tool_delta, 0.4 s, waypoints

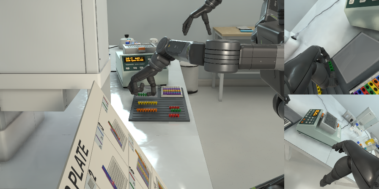R 265 221 1631, 0 100 0, -100 0 4, 96, tips 15 -12 123, 21 106 124, 4 106 125, -13 107 122, -28 104 102. L -5 416 1242, 0 100 0, 98 0 -19, 19, tips 17 -22 106, 17 -69 108, 6 -43 70, -10 -40 63, -21 -40 57. Base. Camera 1280, 0 31 95, 100 1 0

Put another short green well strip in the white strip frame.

R500500500500500500500t500500500 L549539482500500492497t499498499i500503499m500500499r500499498l500499499 B500500500
